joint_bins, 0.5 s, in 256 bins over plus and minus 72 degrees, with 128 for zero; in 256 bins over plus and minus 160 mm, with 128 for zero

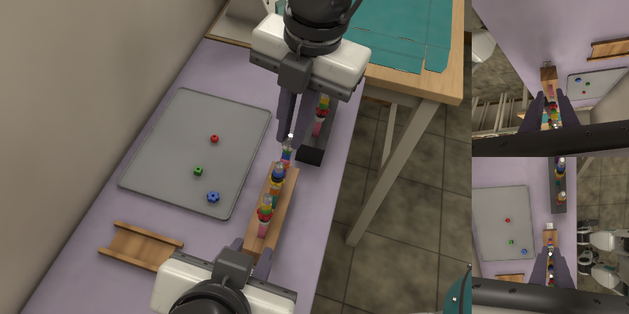R joints 136 54 -125 122 -67 81 163, 371 -243 161, 1 0 -100, -96 27 -1, 12. L joints 108 29 -117 112 -56 27 145, 383 -72 111, -5 -70 -71, 100 -7 -1, 28. Torso joints 304. Base. Camera 355 151 605, 14 -59 -79, -96 -27 3

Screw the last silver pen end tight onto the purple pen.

128 128 128 128 128 128 128 54 128 128 128 128 128 128 128 55 128 128 128 128
